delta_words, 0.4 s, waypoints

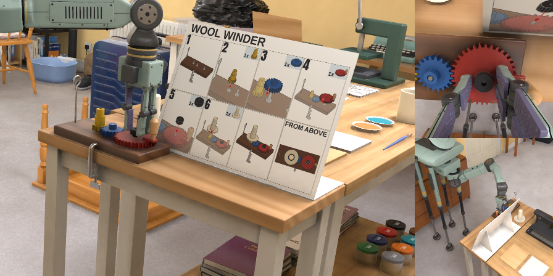R -115 401 1360, 0 100 0, 84 0 -54, 32. Base. Camera 467, 3 29 96, 99 -10 0

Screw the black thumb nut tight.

R down 1 away 1 ccw 52 B500500500
